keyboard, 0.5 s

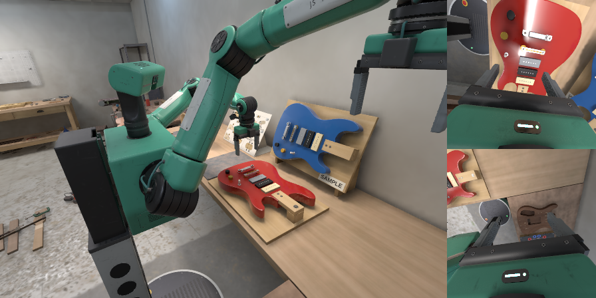R 271 113 346, 0 100 0, 49 0 -87, 110. L 83 426 912, -1 100 0, 87 1 49, 95. Base. Camera 655, -3 41 91, 100 6 0

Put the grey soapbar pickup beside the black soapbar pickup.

esc
